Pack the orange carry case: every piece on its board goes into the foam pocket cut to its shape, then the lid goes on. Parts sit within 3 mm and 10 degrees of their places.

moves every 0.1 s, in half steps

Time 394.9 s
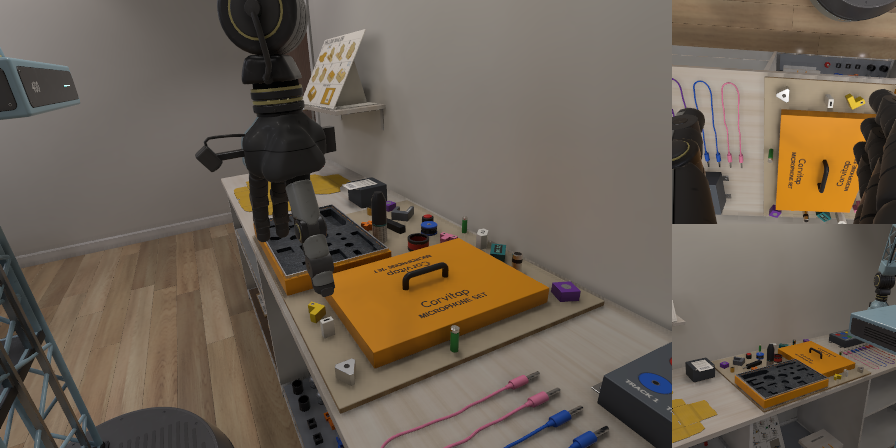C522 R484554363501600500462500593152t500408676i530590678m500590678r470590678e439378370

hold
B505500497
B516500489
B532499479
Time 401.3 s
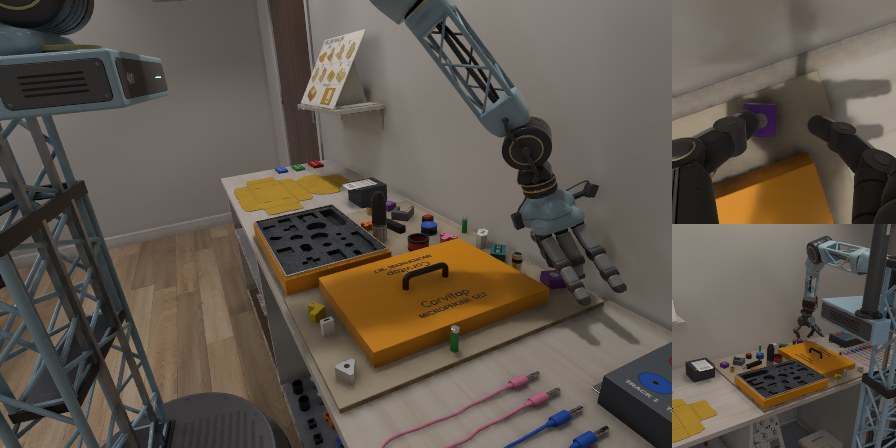C522 R610604420534594495500494400048t500463676i530624658m500534678r470624658e511453442

R500506500
hold
hold
R500486504502498498500
R500476510504496496500
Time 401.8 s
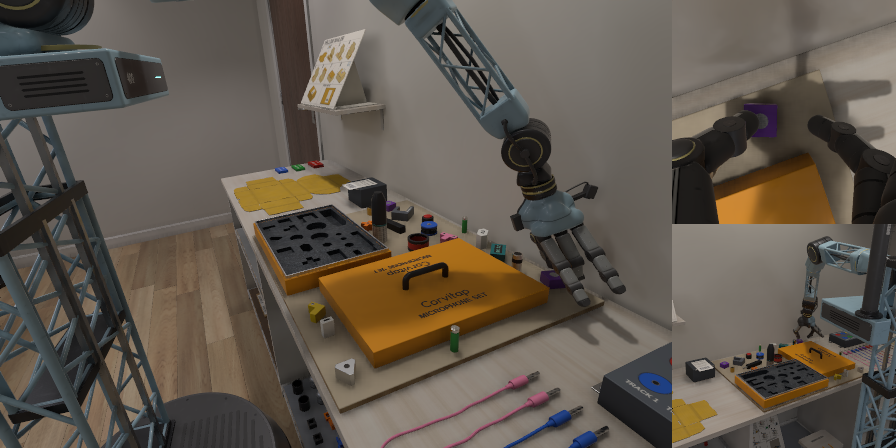C522 R610605420534594495500495400048t500463676i530624658m500534678r470624658e511452441

R499480520506496496500
R499496526506494496500
R499514522506494496500
R498522510
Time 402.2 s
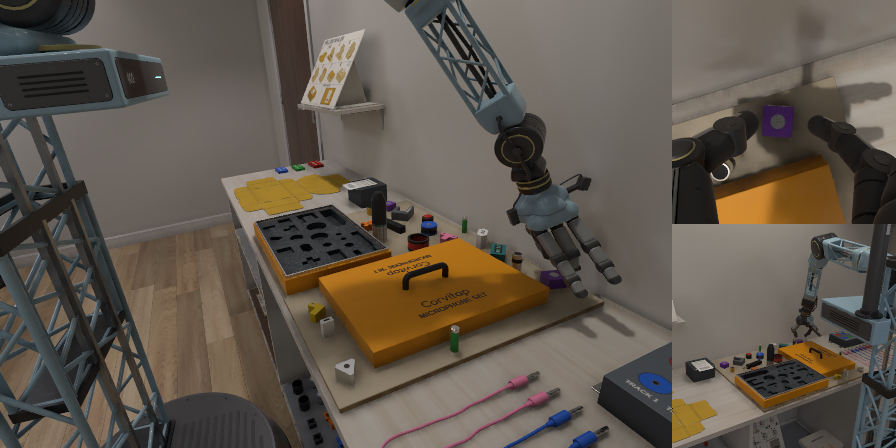C522 R610603425538593500504499400048t500463676i530624658m500534678r470624658e512449436

R500514504
hold
R500500500
hold
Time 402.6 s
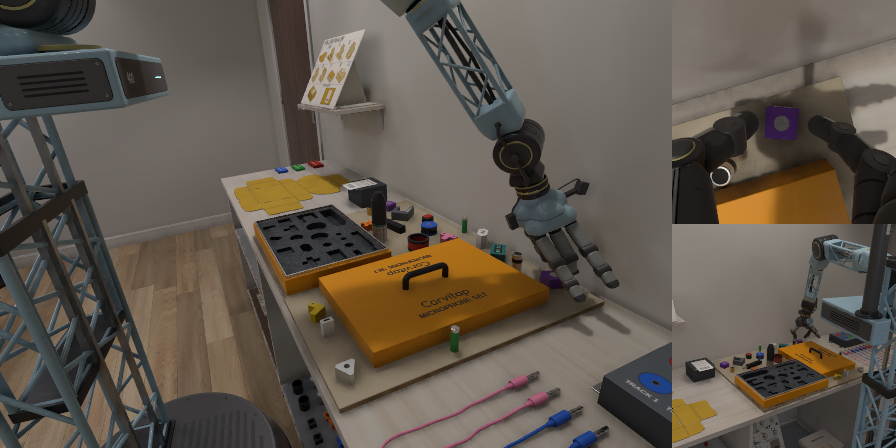C522 R610605426538592501504499400048t500463676i530624658m500534678r470624658e512450435

hold
hold
R500498502
hold
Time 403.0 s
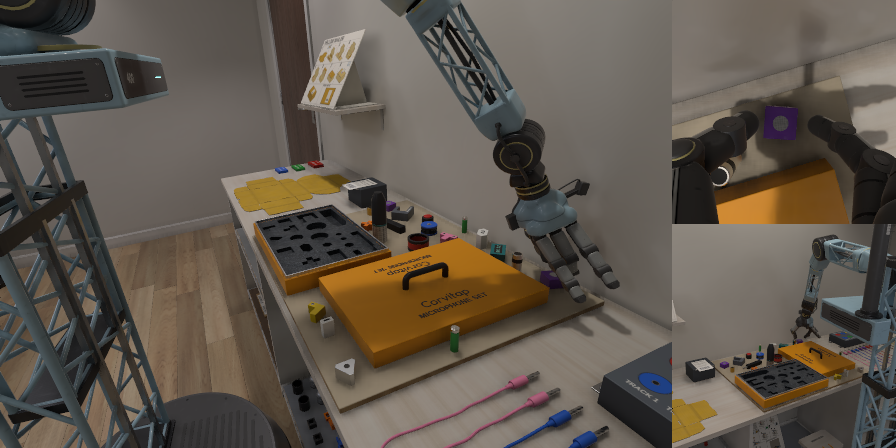C522 R610605426538592501504499400048t500463676i530624658m500534678r470624658e512450435

R500500502
hold
hold
hold
R496514502
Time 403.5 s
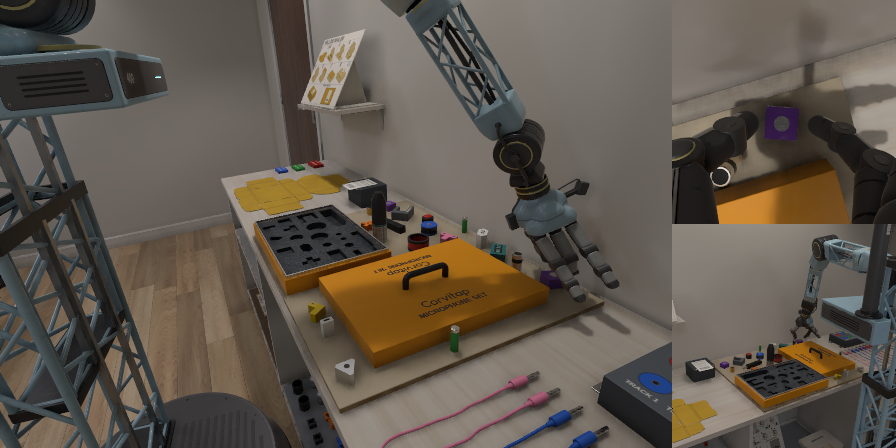C522 R610605426538592501504499400048t500463676i530624658m500534678r470624658e512450435

R496526504500502500500t500501500i500501499m500498500r500501499
R496532504t500501500m500499500
R500528504t500502500i500499501m500496500r500499501
R498518500t500501500i500502498m500499500r500502498
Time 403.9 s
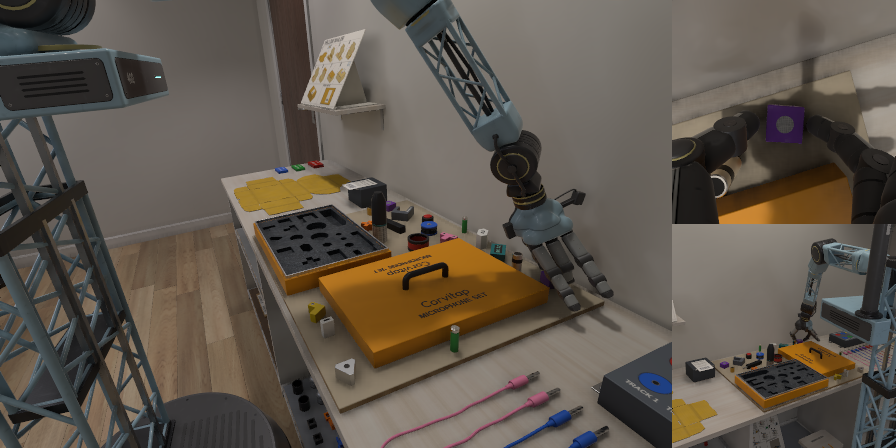C522 R609610426538592501503499400047t500463676i530623659m500533678r470623659e512456436

Rt500504500i500502498m500496500r500502498
Rt500507500m500494500
Rt500510500m500490500
Rt500512500m500489500
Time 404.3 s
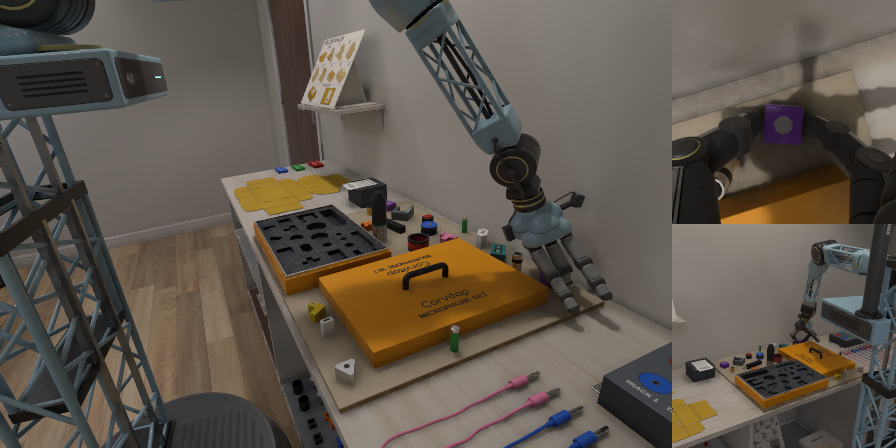C522 R609612426538592501503499400035t500469676i530622659m500528678r470622659e512456435

R500500500t500500499i500502498m500498499r500502498
Rt500500499i500499500m500497498r500499500
R500498500i500498501r500498501
R498476500i500498501r500499501
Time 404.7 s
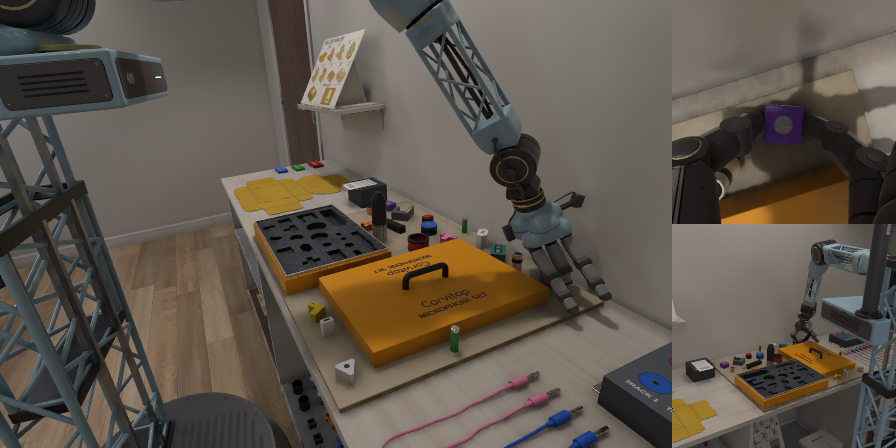C522 R609611426538592501503499400035t500469676i530618663m500527678r470618663e512456435

R490452502500498500500t500503499i500501499m500496499r500501499
R466432510500490500500
R439430517500480500500
R425444517502468502500i500504497r500498502
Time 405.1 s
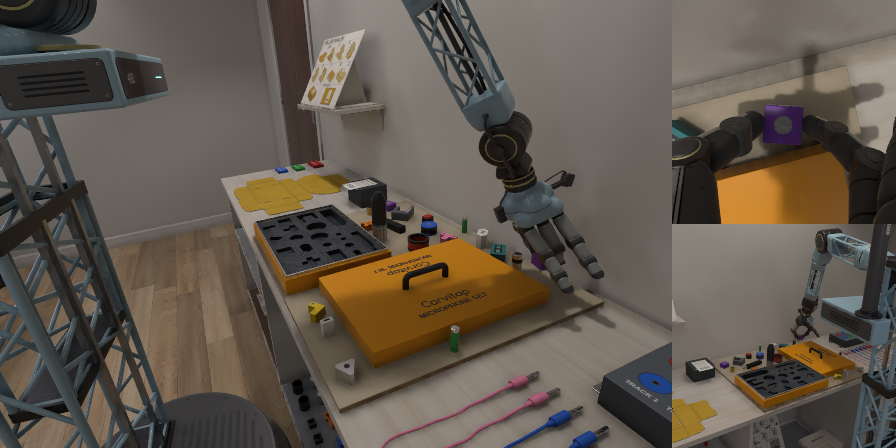C522 R602599429539592503511499401035t500469676i530615665m500527678r470618662e511439429

R423468519502458502500r500496503
R427480521502452502500
R421486526500444502500r500499500
R411490526502434502500r500499501
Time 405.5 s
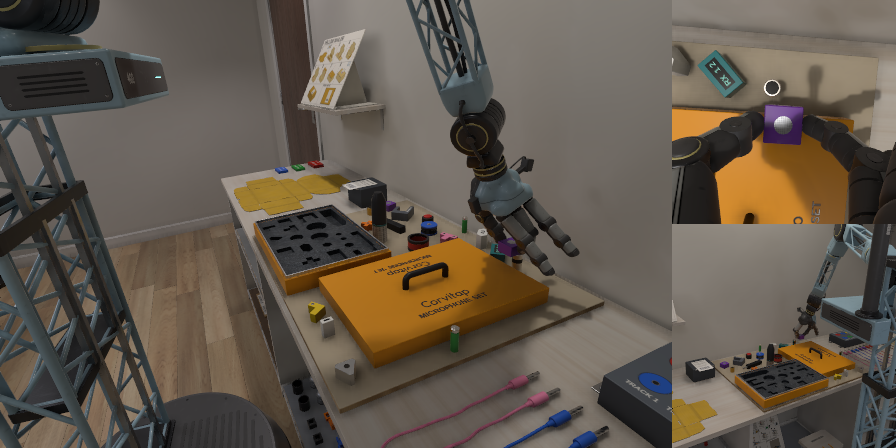C522 R588594433536592514539499408035t500469676i530618663m500527678r470615665e509427407

R403494524502426502500
R395496525502418502500
R387500533502412504500r500500499
R383502533502410504500r500502498
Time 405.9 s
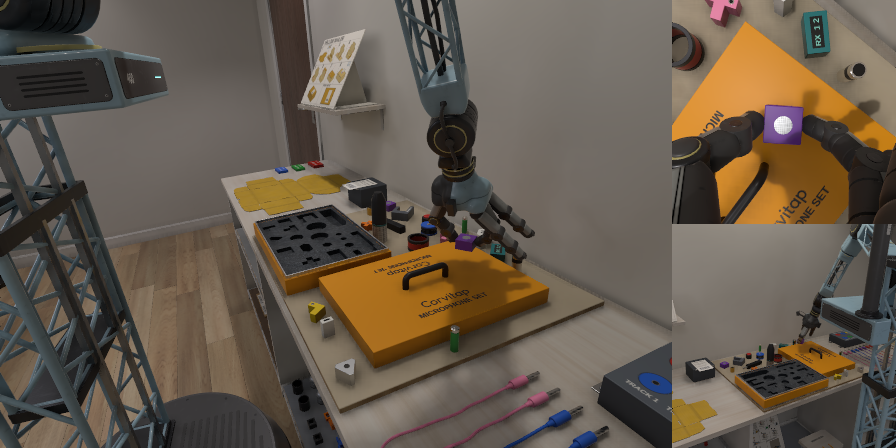C522 R567592439523593530582498443035t500469676i530618663m500527678r470614666e506425388

R383502533502408502500r500501499
R383502533502408502500r500499501e497502486
R383502535500408504500e502500510
R383502535500410504500e505498522
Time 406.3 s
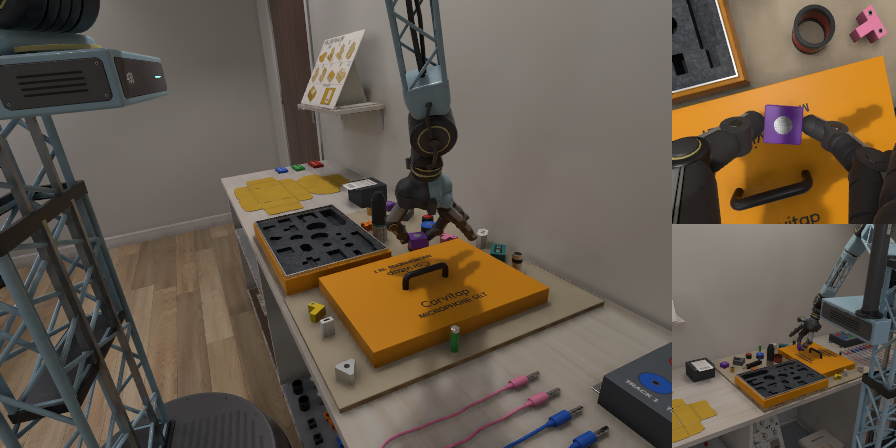C522 R538592448496593537599498516035t500469676i530618663m500527678r470614666e505425384

R381502535500410502500
R381500535500408502500
R382502537498408502500
R384502539498408502500
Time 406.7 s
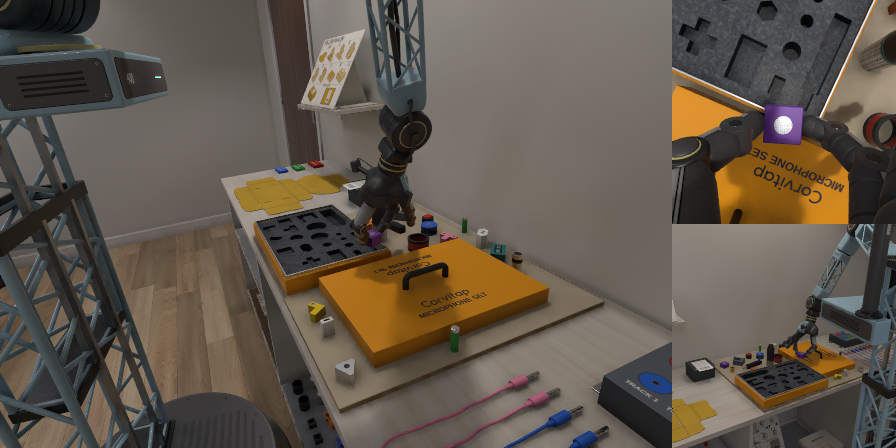C522 R512592455474593526567498574035t500469676i530618663m500527678r470613666e507423395

R384500537498410502500
R383500535498412502500
R386502537498414502500
R388502537498418502500e494494624
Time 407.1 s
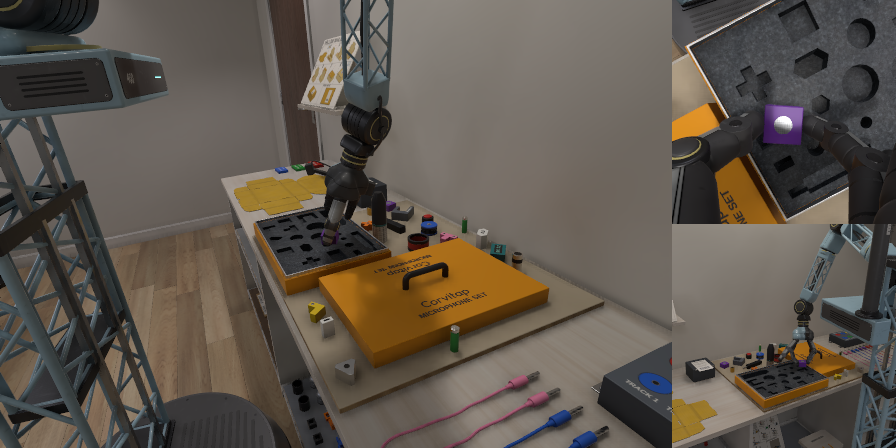C522 R488592463463593505508498600035t500469676i530618663m500527678r470613666e507420419

R387500535498424502500e491502609
R391500533498442500500e487502605
R399504531500462500500e479500609
R429514521500480500500e480504593
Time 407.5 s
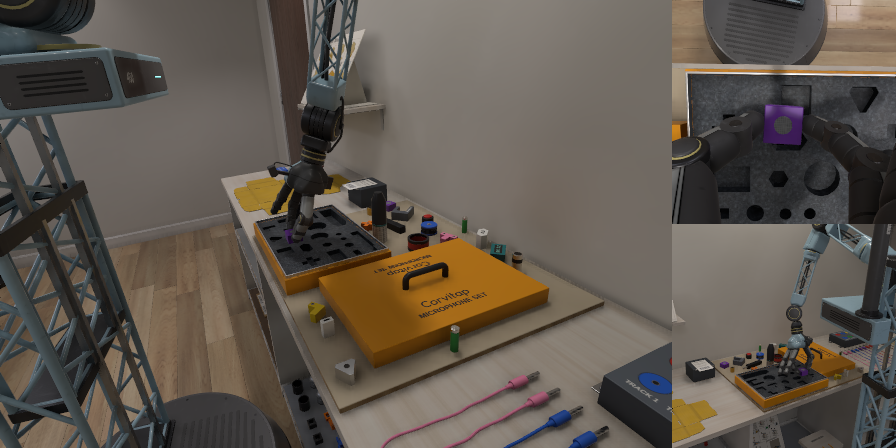C522 R464593470465593488464499593035t500469676i530618663m500527678r470613666e504420443

R462522510498492502500e489514561
R488516501500498502500e497514524
R498506498e502506500
R500500500500500500500e502502496
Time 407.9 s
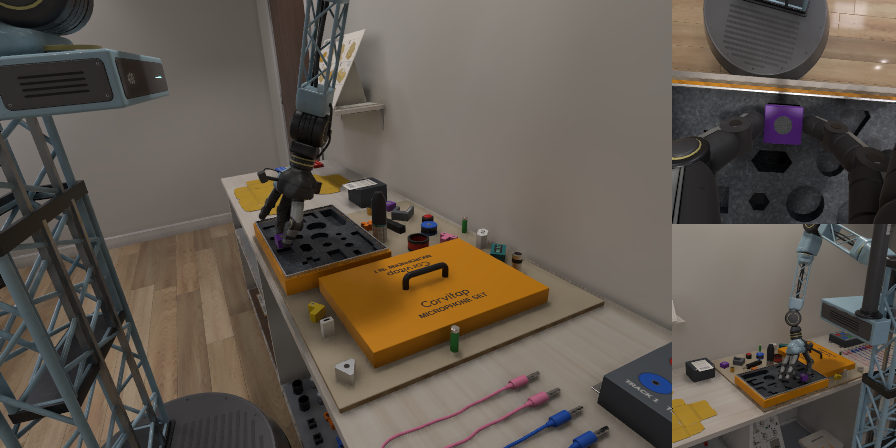C522 R459596471465593487461499592035t500469676i530618663m500527678r470613666e503422451

hold
hold
R500508500
R500520500500502498500t500502500m500497500
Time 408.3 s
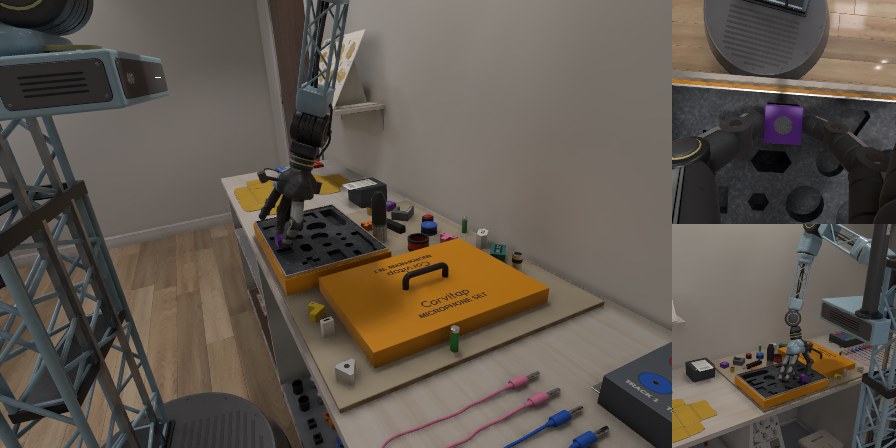C522 R459597472465593486461499592035t500469676i530618663m500527678r470613666e503422451

R500528500t500501500m500499500
R500526502t500499500m500500499
R500516500m500501500
R500506498t500499500
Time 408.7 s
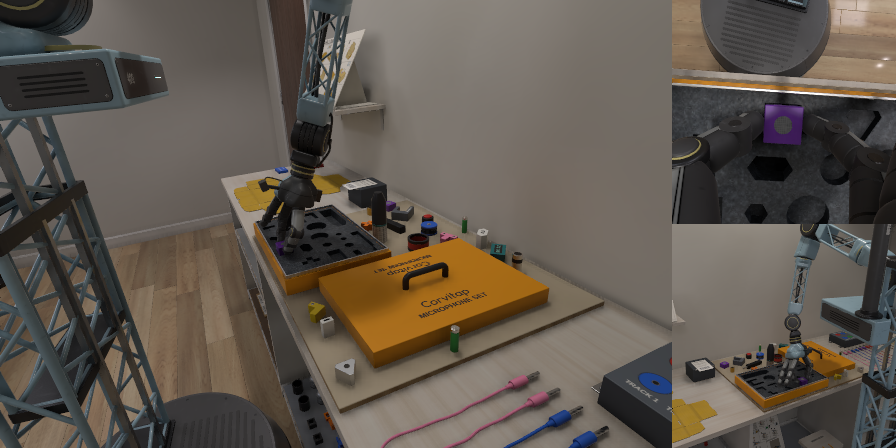C522 R459602472466593486462499592037t500468676i530618663m500528678r470613666e503427454

Rt500499500m500501500
R500500500t500498500m500501500
Ri500501499m500503500r500503498
Rt500499500i500504497r500507495
hold
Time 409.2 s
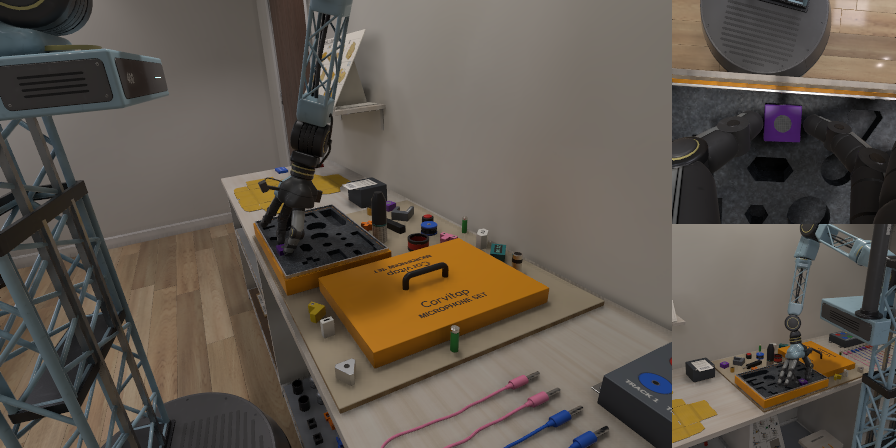C522 R459602472466593486462499592041t500466676i530618663m500531678r470617664e503427454

Ri500504496r500505496
Ri500503497r500504496
R500500498i500503497
Rr500504496
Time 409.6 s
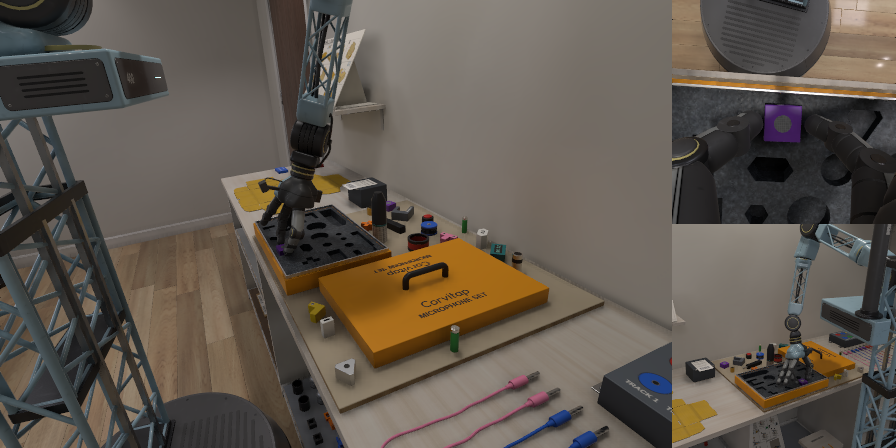C522 R459602472466593486461499592042t500466676i530622659m500531678r470621661e503427454

Rr500505496
hold
Rr500505496
R502490498r500501498
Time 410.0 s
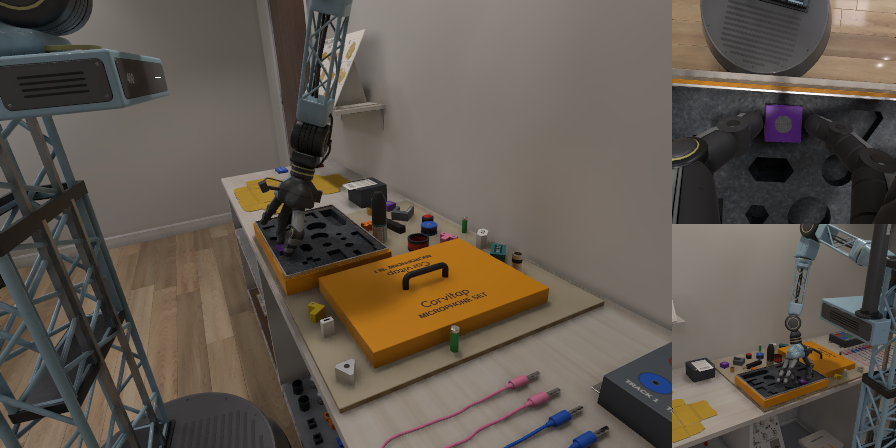C522 R459602472466593486461499592042t500467676i530624657m500531678r470624657e503427454

R504472496
R517462481500504500500t500503500m500497500r500501499
R542468452502514498500t500505500m500495500
R567480427502528494500m500495500
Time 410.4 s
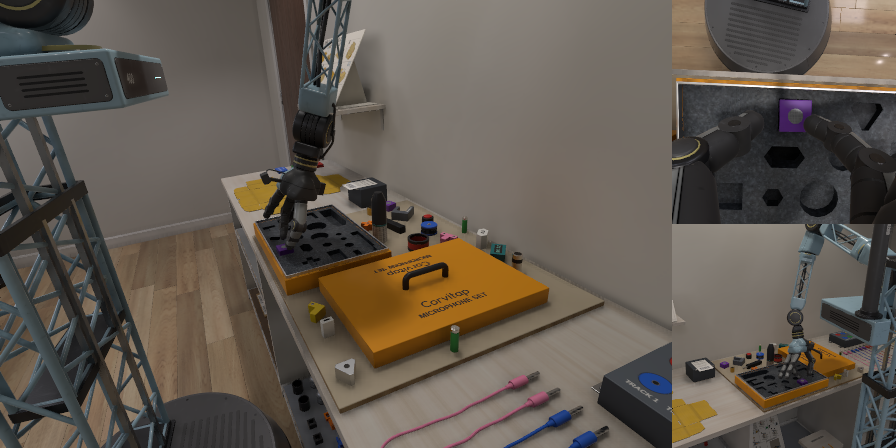C522 R464596467466593488466499594037t500469676i530624657m500529678r470621660e504420446

R580490410504544492500t500505500m500495500
R584498406504556490500t500505500m500495500
R586500404501562488500t500501500m500497499r500502498
R588500402499564486500t500502500i500496504m500496499r500499500
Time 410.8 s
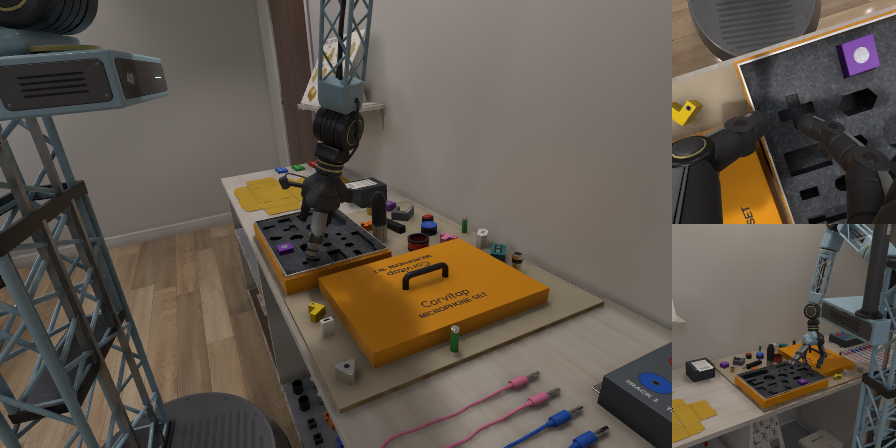C522 R482595447471596502504499600027t500474676i530624657m500524678r470622659e506416419

R588500404497564486500t500502500i500501500m500499500r500502498
R586500404497562486500i500498501m500497499r500502498
R586500404495562486500t500501500i500501498m500500501r500506495
R586500406493562488500i500503497
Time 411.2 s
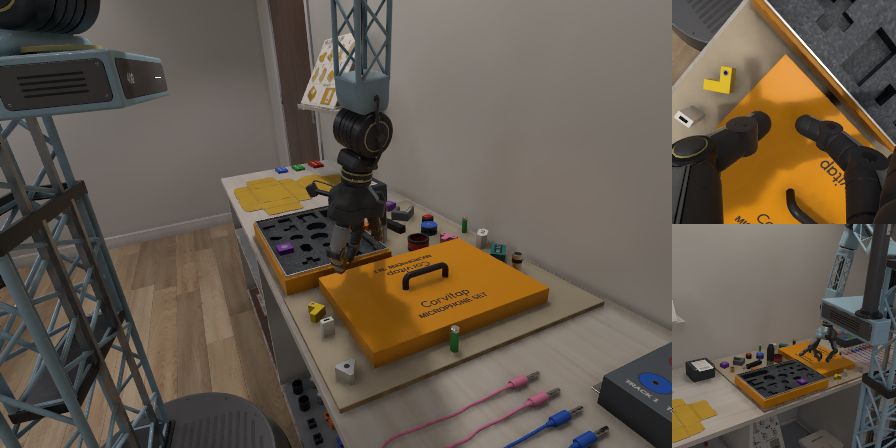C522 R501595426484598511550498587023t500475676i530620661m500521677r470620661e503413397

R588500408491562488500i500505496
R586500408491562488500
R586500408490562490500i500504496
R586500406488562493500i500501498
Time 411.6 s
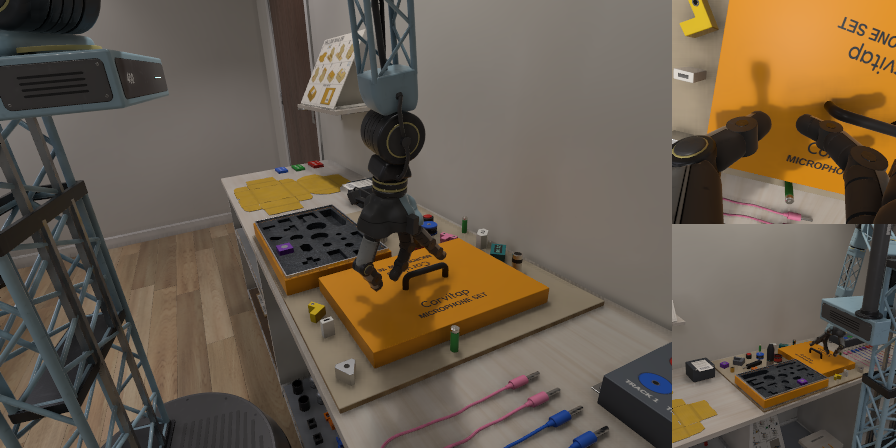C522 R518595408495599510581498559024t500475676i530624658m500522678r470624658e501413387

R588500408488562493500i500501499
R584500412490554494500
R578500418492538496500
R561508435494524496500
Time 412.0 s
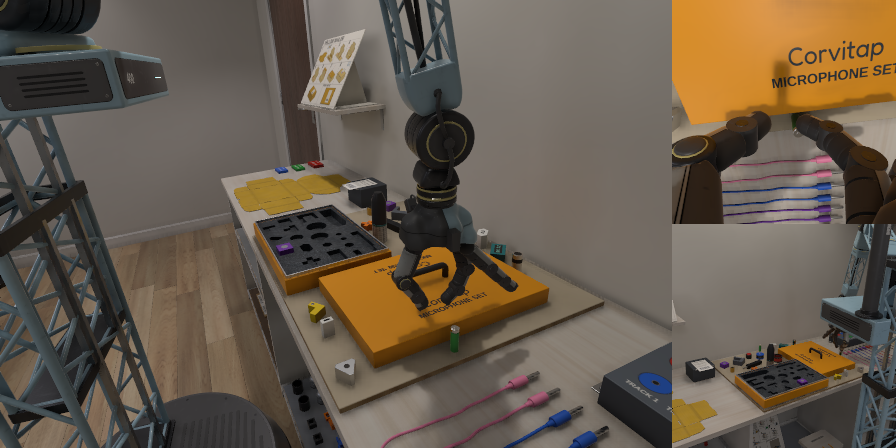C522 R539594386502600503598498518024t500475676i530625656m500522678r470624658e501415383

R536520464496510498500
R515522485
R504512496498500498500
hold
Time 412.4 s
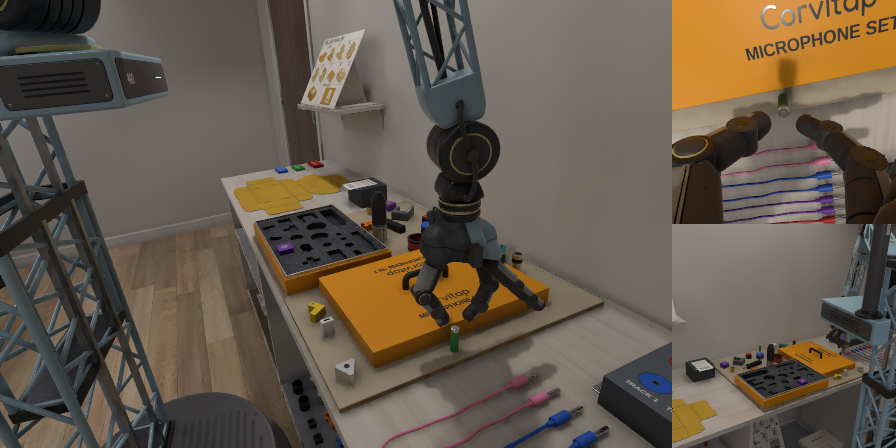C522 R544598381502600501599498513024t500475676i530625657m500522678r470624658e503420382

hold
hold
hold
hold
R500498502
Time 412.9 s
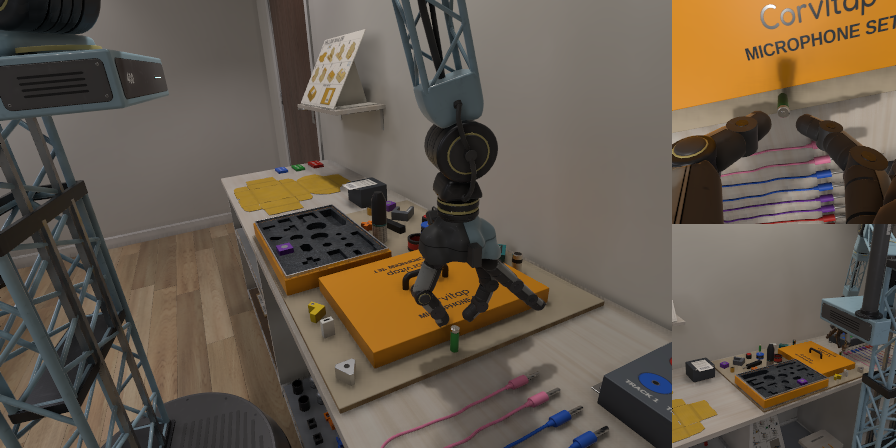C522 R544598381503600501599497513024t500475676i530625657m500522678r470624658e503420383

hold
R500500502
hold
hold
R500516500
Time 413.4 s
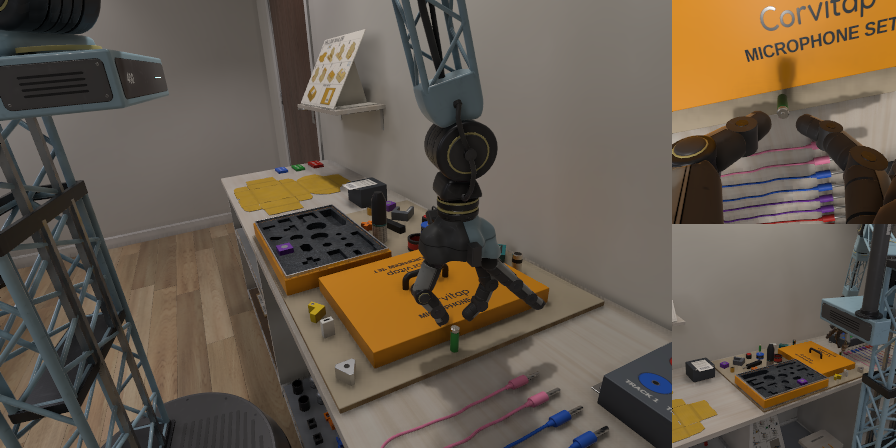C522 R544598381503600501599497513024t500475676i530625657m500522678r470624658e503420383

R500532498t500501500m500497499
R500538498t500500501m500498499
R500532500t500502500i500496503m500496499r500499501
R500518502t500501500i500499500m500499500r500501499
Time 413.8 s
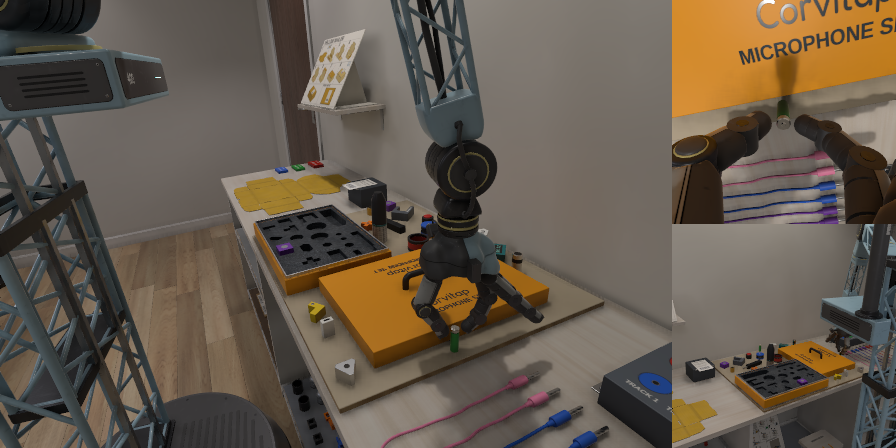C522 R544604381503600501599497513022t500475676i530625657m500521678r470624658e505426383

Rt500504500i500501499m500496501
R498500500t500505500m500496501r500501499
Rt500505500m500495500
Rt500505500m500494500
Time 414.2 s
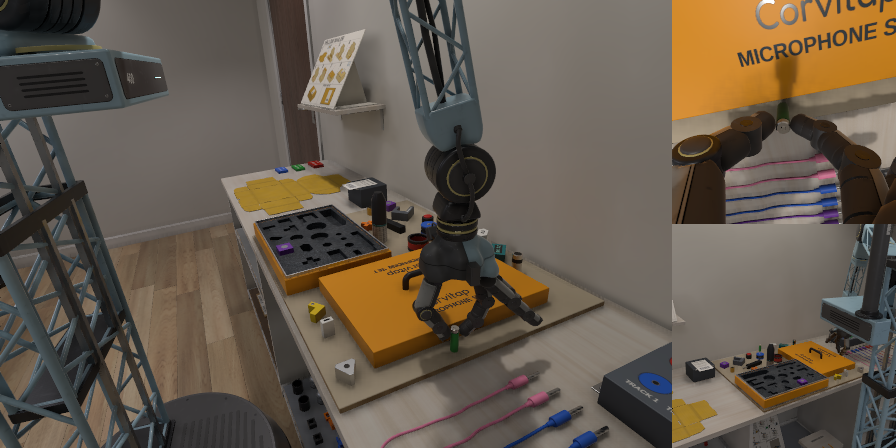C522 R544606381503600501599497513014t500479676i530625656m500517678r470623658e505427383

Rt500505500m500494500
R500500500t500502499i500498502m500496498r500501499
R500498500i500494505r500498501
R500478502i500493506m500496497r500497502
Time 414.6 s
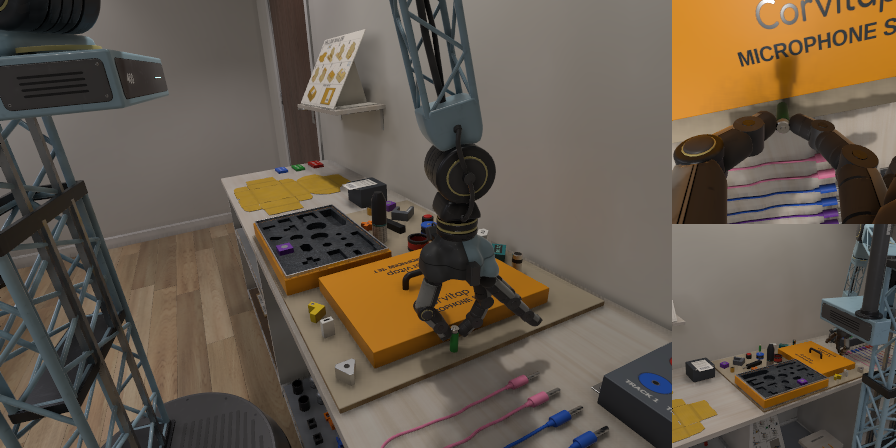C522 R544606381503600501599497513011t500481676i530623658m500515678r470622660e505427383

R496454506500498500500i500492506r500498502
R489434523500494500500i500494505r500501499
R480426545500488500500
R469434571500472500500
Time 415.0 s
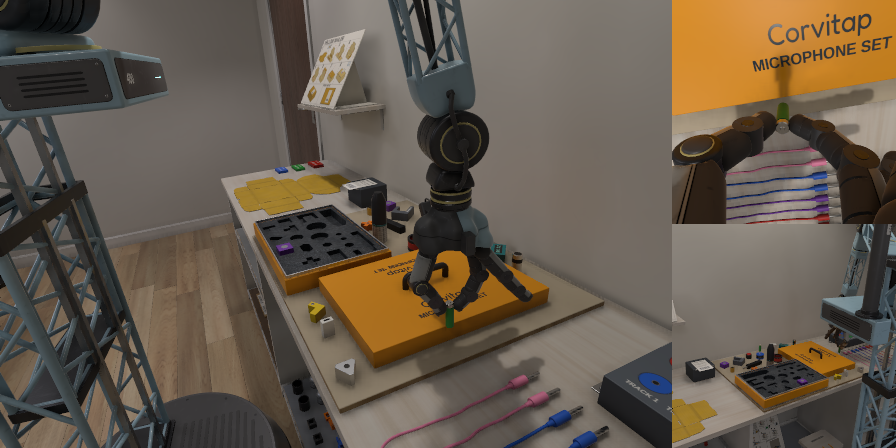C522 R542593386503600501598496518011t500480676i530616664m500515678r470616664e502414386

R458446592500454502500i500498502m500497499r500502498
R453462604500442502500
R451476610500438502500i500500499
R449486612500436502500i500503497r500504497
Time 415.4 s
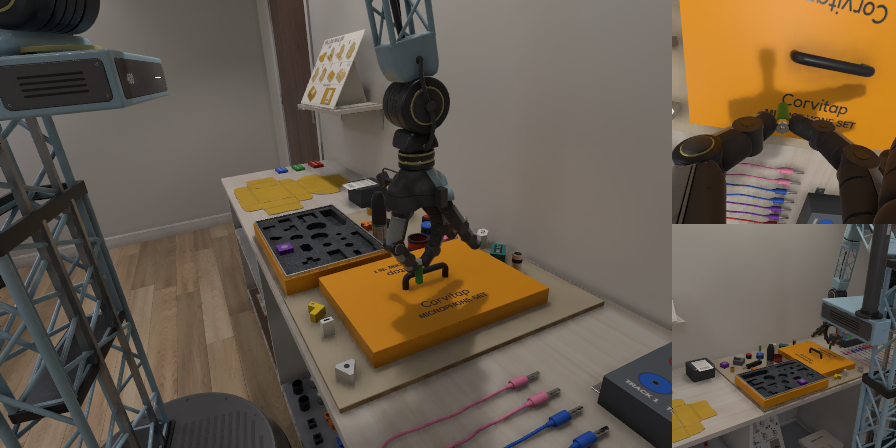C522 R532584408503600502584497555011t500480676i530614666m500515678r470614666e499404401

R447492614500434502500
R449496614500434500500i500499501
R447500612500436500500
R447502612500436500500
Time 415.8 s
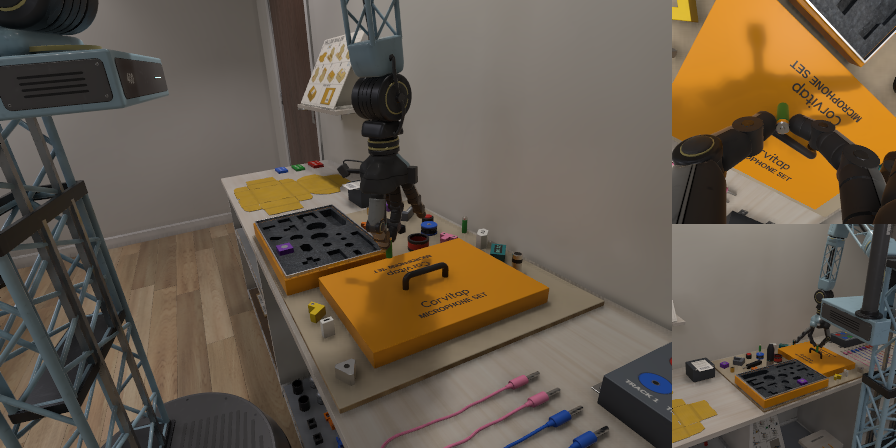C522 R521583432502600502547497588011t500480676i530615665m500515678r470618663e499401421

R449500614500436502500
R449498614500436502500
R449500614500436500500
R447500614500436500500
